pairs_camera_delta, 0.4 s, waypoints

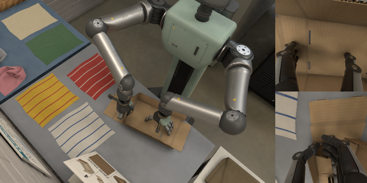R -79 124 1246, -8 51 86, 43 -75 49, 3, tips 0 -11 145, 23 10 146, 0 9 146, -23 9 146. L 119 193 1276, -8 52 85, -91 -39 15, 126, tips 0 76 144, 23 -74 147, 0 -74 146, -23 -74 146. Base. Camera 1202, 8 -50 -86

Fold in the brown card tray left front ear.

R: position x=+20 y=+9 z=-1 rotation rx=-0.8 ry=+8.1 rz=+13.2 grip=+1 thumb thumb_x=+0 thumb_y=+0 thumb_z=+0 index index_x=+0 index_y=+0 index_z=+0 middle middle_x=+0 middle_y=+1 middle_z=+0 ring ring_x=+0 ring_y=+1 ring_z=+0 | L: position x=+1 y=+5 z=+10 rotation rx=+0.3 ry=-0.1 rz=+0.1 grip=-8 thumb thumb_x=+0 thumb_y=-5 thumb_z=+3 index index_x=+0 index_y=+3 index_z=+1 middle middle_x=+0 middle_y=+4 middle_z=+1 ring ring_x=+0 ring_y=+4 ring_z=+2 | base forward=+0 left=+0 turn_left=+0.0
